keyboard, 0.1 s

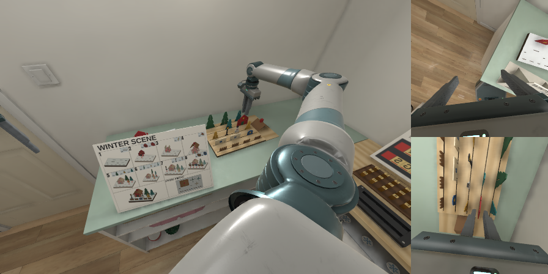R 256 510 755, 0 100 0, -38 0 92, 22. L -571 325 227, 0 100 -1, 61 1 79, 128. Base. Head -47 44. Camera 634, 0 70 72, 100 0 0

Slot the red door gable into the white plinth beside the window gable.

R> f8
